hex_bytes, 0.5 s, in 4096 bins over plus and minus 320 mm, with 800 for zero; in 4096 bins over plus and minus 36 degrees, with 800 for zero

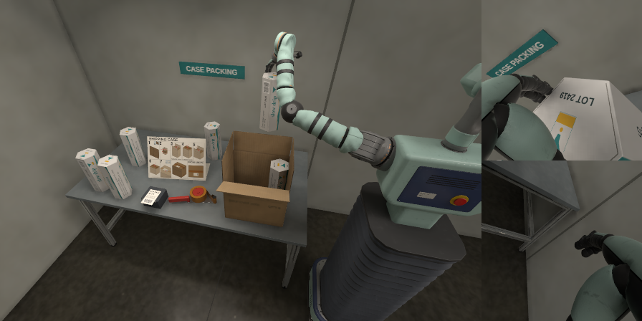R 1022 851 806, 0 100 0, -61 0 79, 81, tips 13 -31 89, 18 110 90, 4 111 91. L 162 403 1123, -1 100 1, 33 1 -94, 81, tips 14 13 101, 18 -98 98, 3 -98 101. Base. Camera 1157, 0 64 77, 100 0 0

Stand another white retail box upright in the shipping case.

8018078008008008000008008008008008008008008008007FC7FA80C8058057FF0007F77FC7FF80080080080080080050E8A2807
